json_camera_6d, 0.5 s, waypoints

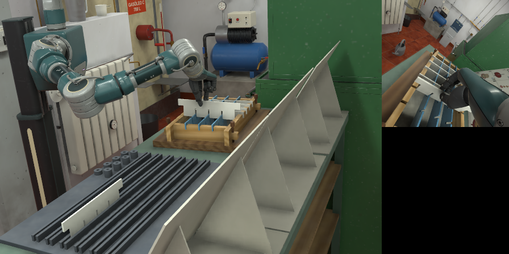R 35 -86 1499, 12 90 42, 41 -43 81, 0, tips 15 39 124, 24 53 125, 6 54 126, -10 43 56, -22 42 51. Base. Camera 551, -7 -94 -34
{"arm": {"position": [0.035, -0.086, 1.499], "rotation": [-0.906, -0.075, 0.416, 0.406, -0.428, 0.807], "gripper": 0.000, "thumb": [0.015, 0.039, 0.124], "index": [0.024, 0.053, 0.125], "middle": [0.006, 0.054, 0.126], "ring": [-0.010, 0.043, 0.056], "little": [-0.022, 0.042, 0.051]}, "base": [0.000, 0.000, 0.000]}

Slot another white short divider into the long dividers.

{"arm": {"position": [0.037, -0.074, 1.504], "rotation": [-0.910, -0.072, 0.408, 0.399, -0.417, 0.817], "gripper": 0.000, "thumb": [0.017, 0.052, 0.119], "index": [0.022, 0.045, 0.123], "middle": [0.006, 0.048, 0.122], "ring": [-0.010, 0.044, 0.055], "little": [-0.021, 0.041, 0.051]}, "base": [0.000, -0.001, 0.000]}
